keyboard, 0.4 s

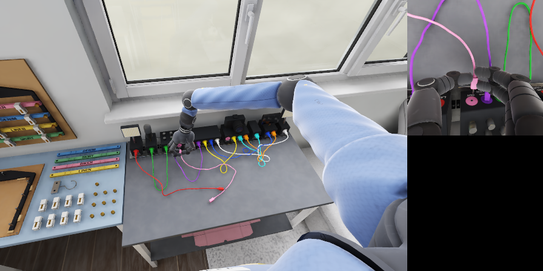R -98 904 660, -18 98 -10, -96 -20 -21, 4, tips 0 -16 159, 15 7 160, -15 13 160. Base. Head -16 49. Camera 961, 3 75 66, 100 -4 0

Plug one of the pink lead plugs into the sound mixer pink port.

> a3 f4 w20 q1 x4 thumb 0 1 -1
